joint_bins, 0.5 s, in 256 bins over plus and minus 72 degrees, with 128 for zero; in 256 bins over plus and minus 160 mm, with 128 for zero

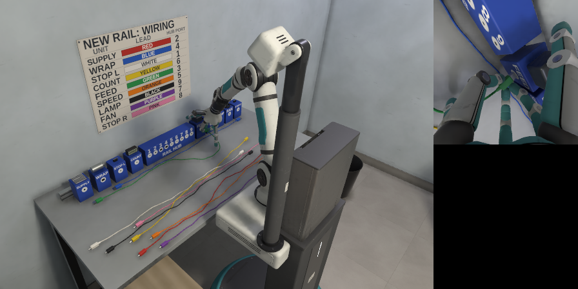R joints 24 22 108 26 29 40, 630 -196 65, 43 4 -90, 9 -100 1, 15, tips 0 -16 147, 105 -34 136, 8 13 147, -9 12 146, -105 -35 135. Torso joints 543. Base. Camera -408 812 969, 57 -60 -57, -72 -69 1

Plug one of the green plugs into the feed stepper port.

128 129 127 128 128 128 0 128 144 118 123 130 131 120 116 119 137 117 119 133 130 132 128 128 128 128
